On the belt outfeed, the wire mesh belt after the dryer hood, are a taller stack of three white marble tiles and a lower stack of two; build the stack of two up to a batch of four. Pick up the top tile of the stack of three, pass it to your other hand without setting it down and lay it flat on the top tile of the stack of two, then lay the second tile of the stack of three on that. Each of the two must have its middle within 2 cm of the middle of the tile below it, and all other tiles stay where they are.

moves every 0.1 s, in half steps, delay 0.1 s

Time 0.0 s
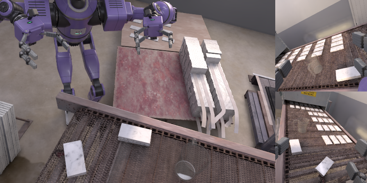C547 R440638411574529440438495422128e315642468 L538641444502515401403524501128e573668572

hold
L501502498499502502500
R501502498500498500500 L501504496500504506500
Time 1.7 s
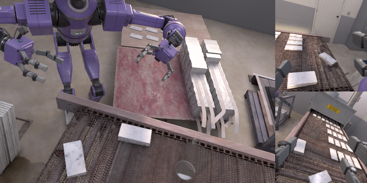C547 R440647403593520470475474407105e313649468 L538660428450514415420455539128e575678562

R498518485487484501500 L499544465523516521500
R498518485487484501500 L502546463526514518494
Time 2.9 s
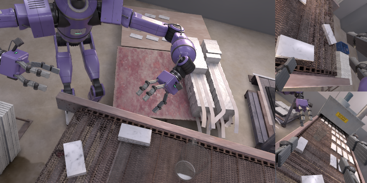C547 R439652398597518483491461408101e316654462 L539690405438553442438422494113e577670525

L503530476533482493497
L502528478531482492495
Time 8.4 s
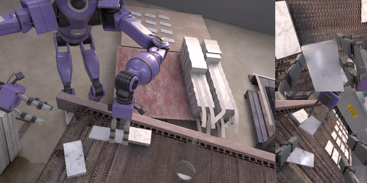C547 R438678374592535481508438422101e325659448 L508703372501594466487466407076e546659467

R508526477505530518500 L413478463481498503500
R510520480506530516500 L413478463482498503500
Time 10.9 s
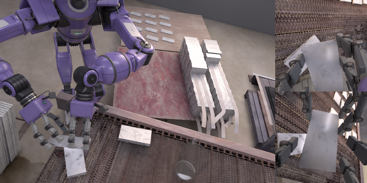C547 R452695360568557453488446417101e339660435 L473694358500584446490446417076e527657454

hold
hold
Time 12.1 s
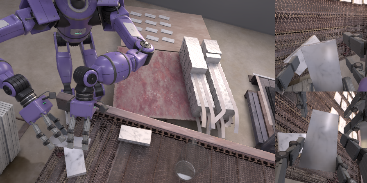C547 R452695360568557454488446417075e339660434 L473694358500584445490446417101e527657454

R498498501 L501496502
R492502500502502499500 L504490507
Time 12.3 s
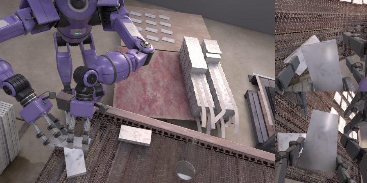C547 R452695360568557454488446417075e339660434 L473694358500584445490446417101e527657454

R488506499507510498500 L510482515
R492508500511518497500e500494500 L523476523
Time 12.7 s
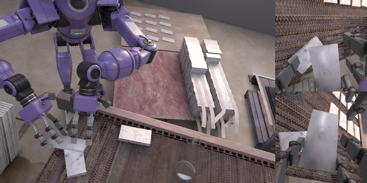C547 R450697360564559451479452415075e339660435 L477690362501584445490446417101e531656456

R505510504519530493500 L567492543514496487500
R510508503519532493500 L572500541516496486500
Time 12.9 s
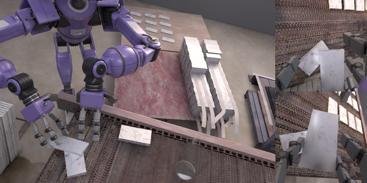C547 R450699360560562448469458415075e339660434 L484688366504586449489450414101e535654459

R511510505519530493500 L576510540518498486503
R513508506517530492500 L577516538518498486500
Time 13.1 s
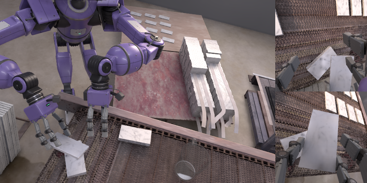C547 R451700360555564446457466416075e342662432 L492689371510589454487456411101e539653461

R512508503515532492500 L575522535519496484500e520488516
R512510503515532492500 L571526534519496484500
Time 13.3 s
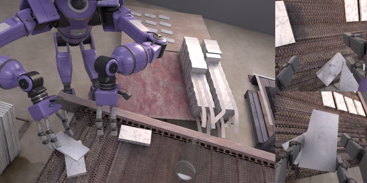C547 R453701361550566444447472420075e344664430 L500691375515591461486463408101e542652464

R513512506515532492500 L572528532519496484500
R515512506513534491500 L570534532521496485500
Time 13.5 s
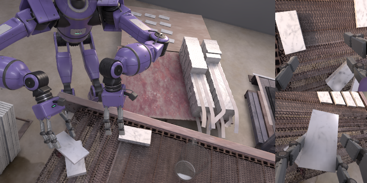C547 R454702361544568442436479426075e347666428 L508694379521592467485470406104e545651466

R515512504511534491500 L569538529521496485503
R513514504511532491500 L565542528519496484500
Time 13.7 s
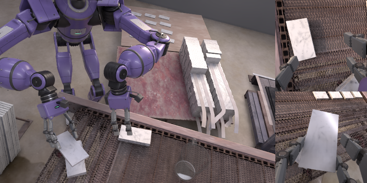C547 R456704362538570440426484435075e351669426 L516698382526593475485478404106e546651467

R513518504509532490500 L561546525518496486500
R513520506509534490500 L554550521518496486500
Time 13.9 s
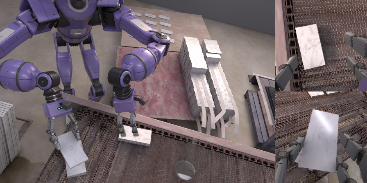C547 R457706362533571438418490444075e355672424 L524703385532593482485486402107e547653468

R511524505507532490500 L543550516516498488500
R508526502505526491500 L528546512513498491500
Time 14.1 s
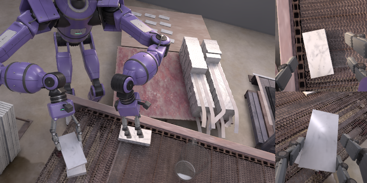C547 R459708363528572437411495455075e360675423 L529709388537592489486494401107e548654468

R506524502504518495500 L514534508508498494500
R503518503503512497500 L505522504503500497500
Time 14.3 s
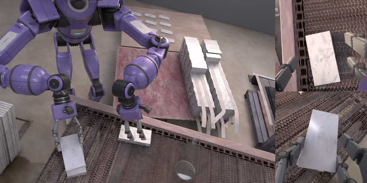C547 R459712363524573436407498464075e363678422 L532714389539592494487499401107e547656468

R501510502501506498500 L501512502
R499504502
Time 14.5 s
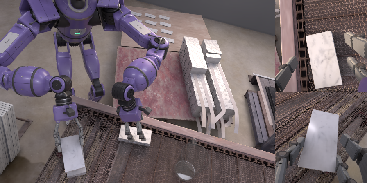C547 R460713363522574436405500468075e365680422 L533716389540591494487500401107e547658467

L500500500
hold
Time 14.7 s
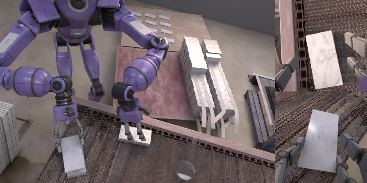C547 R460714363522573436405500468075e365680422 L532716389540591494487500401107e547658467

R500498500 L500500500
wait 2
R500496500
hold
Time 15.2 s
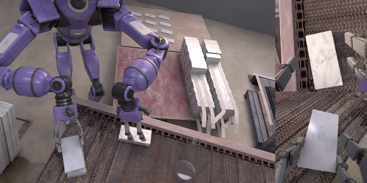C547 R459714363522573436405500468075e365680422 L532716389540591494487499401107e547658467

hold
hold
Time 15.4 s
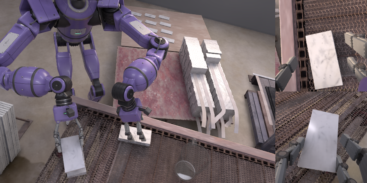C547 R460714363522573436405500468075e365680422 L532716389540591494487499401107e547658467

R499512502498504499500e498502501 L498514493
R499526504 L497528489
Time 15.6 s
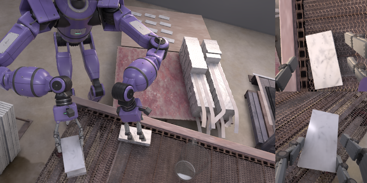C547 R459714363522573435405500468075e365680422 L532716389540591494487499401107e547658467

R499532502 L498536491
R500530500 L501534498
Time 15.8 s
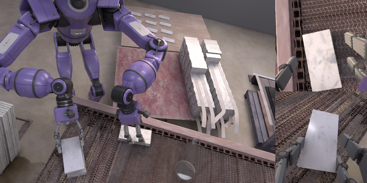C547 R459718363521573435405500469075e365681422 L532720387540591494487500401107e546660466

R499524502 L499526502
R499516502 L500518500
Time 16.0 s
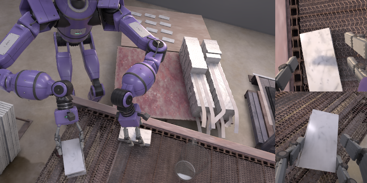C547 R459721363521573435405500469075e365683423 L532724387540591494487500401107e545661466

R499510502 L500510500
R499508502 L500506500
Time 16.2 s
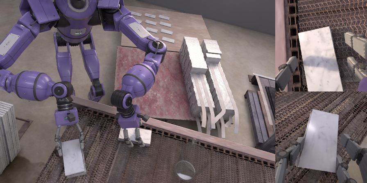C547 R459723363521573435405500469075e365684423 L532725387540591494487500401107e545663466

L500502500
hold
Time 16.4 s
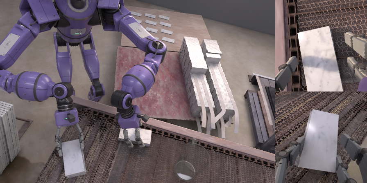C547 R459723363521573435405500469075e365684423 L532726387540591494487499401107e545663466

hold
R500498500498502499525 L500500500502500501460
L500500500502500501460
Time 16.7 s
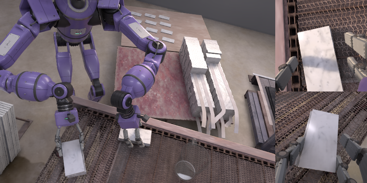C547 R459723363521573435405500470075e365685423 L532726387540591494487500401107e545663466

R500498500500500500500 L500498500500500500460
hold
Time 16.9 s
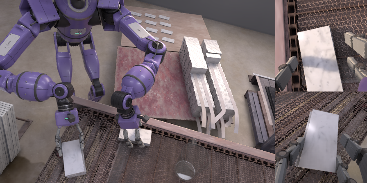C547 R459724363520573435405500470075e365685423 L532726387540592495486500401107e545663466

L500500500500500500460
R499502502 L500500500500500500469
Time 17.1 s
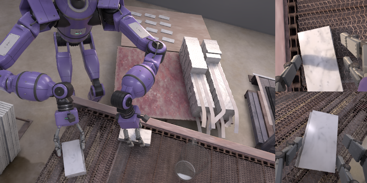C547 R459723363521573435405500470092e365684423 L532726387540592495487500401084e545663466

hold
hold
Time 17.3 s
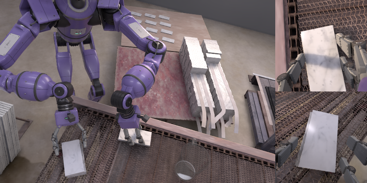C547 R459723363520573435405500470101e365685423 L532726387540592495487500401075e545663466

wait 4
R500502500
hold
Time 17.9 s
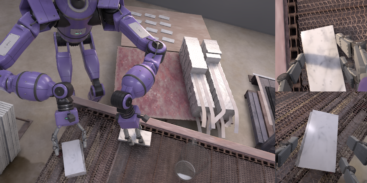C547 R459723363520573435405500470101e365685423 L532726387540592495487500401075e545663466

hold
hold
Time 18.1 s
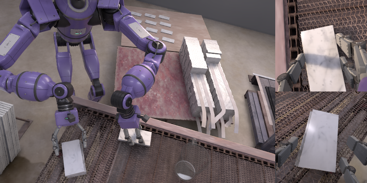C547 R459723363520573435405500470101e365685423 L532726387540592495487500401075e545663466

R500494500 L500490500
R500486500 L499476498500502500500
R501474502 L488454492500508500500
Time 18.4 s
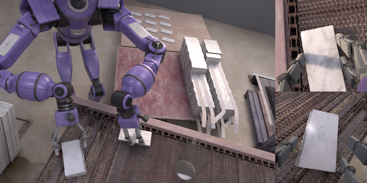C547 R459723363520573435405500470101e365685423 L532726387540592495487500401075e545663466

R502464507 L473440486501514502500
R507458521499498498500 L453442476501522502500
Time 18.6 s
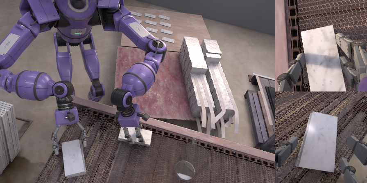C547 R459721363520573435405500470101e365684423 L531721386540592494484500401075e545661466

R515458537497496495500 L434454467501530504500
R519464551497496495500e501488496 L423466462501532504500e462478473
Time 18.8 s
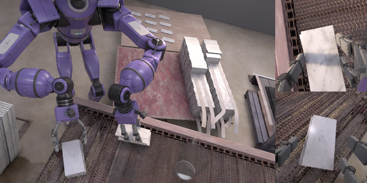C547 R460716365521572434405500469101e365682422 L526715384538592491476501403075e543658464

R523472558497496495500e505490495 L422472460501532504500
R526478563498496493500e507502498 L420478459501534502500
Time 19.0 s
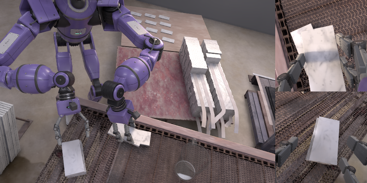C547 R462712371524571434405502468101e365681422 L518711380535593487464501407075e538655461

R527482566498496493500 L418482461499534502500
R525486565497496495500 L418484461499534502500
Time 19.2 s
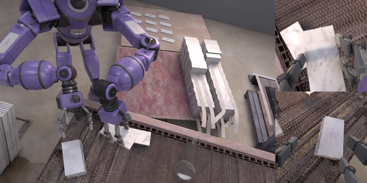C547 R465709378527570433406504466101e366681422 L509709375532593484452501412075e533654457

R527488566497496495500 L420488459499534502500
R525488565497496495500 L420490459498532501500
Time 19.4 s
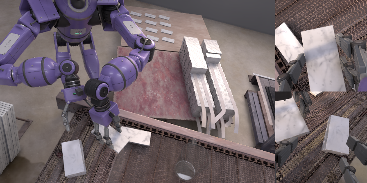C547 R468707386529568433407506465101e368682421 L500707371529594480441501419075e527653454

R525488565499496496500 L418494461498534501500
R525486565499496496500 L419496461496534499500
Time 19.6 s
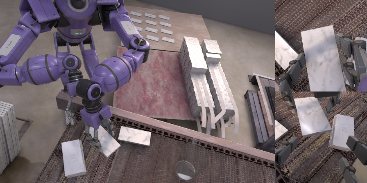C547 R471706393532567433407507463101e370684421 L491706366526594476431501428075e521653452

R527488566499496496500 L419498461496534499500
R525488561499496498500e542506491 L423502462496534499500
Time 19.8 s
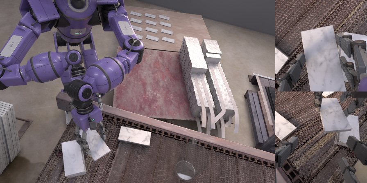C547 R474704400534566433408508462101e374685420 L482706362523593472422500437075e514653449

R523488552499498498500e539484486 L427508463494532498500
R517488542499498498500e531470486 L442512469494530498500
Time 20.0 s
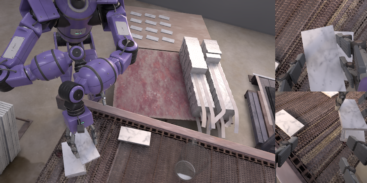C547 R477703407536565433409509461101e379686419 L473706357519593469414500448075e507653447

R513490535e525466486 L456514478496524499500
R510494524e518470488 L477516487496516499500
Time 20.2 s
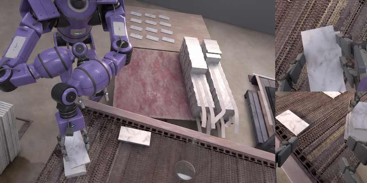C547 R479702412537564432409510460101e383683418 L466708354516592465409500459075e502654446

R507496512e510478493 L489514495498510499500
R502498507 L498506499
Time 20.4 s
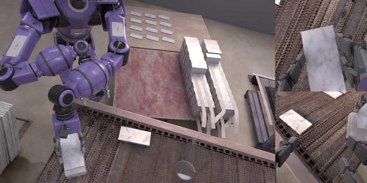C547 R480701415537564432409510460101e385680416 L463710352514592463406500465075e500655446

L499500502500502500500
hold
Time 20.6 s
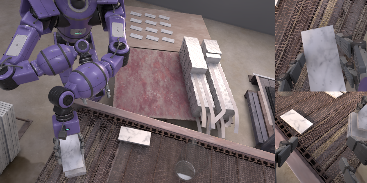C547 R480701416537564433409510460101e386678416 L462711352513592462406500467075e500656446

hold
L502512501
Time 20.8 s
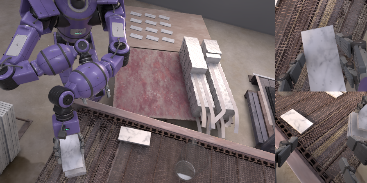C547 R480701416537564433409510460101e386678416 L462711352513592462405500468075e500656446

L500526500
L500534500
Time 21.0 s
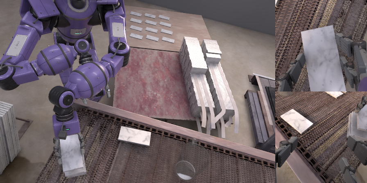C547 R480701416537564433409510460101e386678416 L462712352513592462405500467075e500657446

L500530500
L500524500
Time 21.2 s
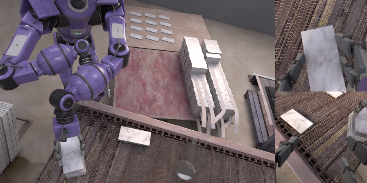C547 R480701416537564433409510460101e386678416 L462716352513592462406500467075e500659446

L500516500
L499510502
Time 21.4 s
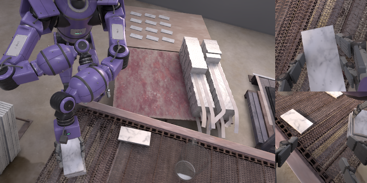C547 R480701416537564433409510460101e386678416 L463719352513592462406500467075e500660446

L499506502
hold
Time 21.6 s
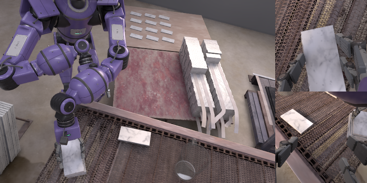C547 R480701416537564433409510460101e386678416 L463721352513592462405500467075e500661446

hold
L500502500500500500525
hold
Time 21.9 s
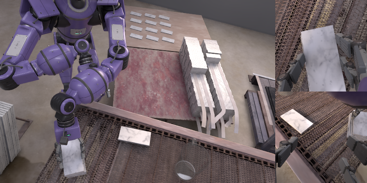C547 R480701416537564433409510460101e386678416 L463721352513592462405500467075e500661446

hold
hold
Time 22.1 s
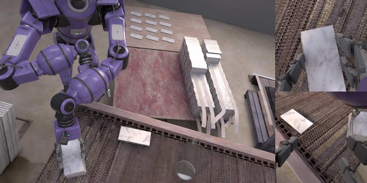C547 R480701416537564433409510460101e386678416 L463721352513592462405500467079e500661446

hold
hold
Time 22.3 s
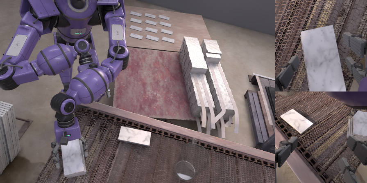C547 R480701416537564433409510460101e386678416 L463721352513592462405500467100e500661446

L500498500
L500490500
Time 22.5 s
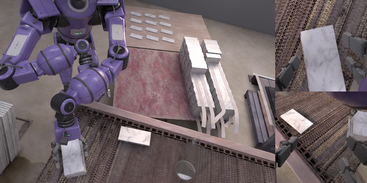C547 R480701416537564433409510460101e386678416 L463721352513592462405500467100e500661446

L500478500
L507458506496500499500
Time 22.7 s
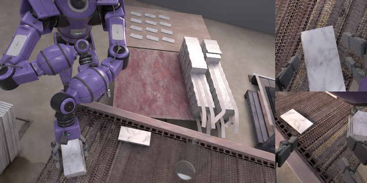C547 R480701416537564433409510460101e386678416 L463720352513592462405500467100e500661446

L517440513492500500504
L537436525487502501500
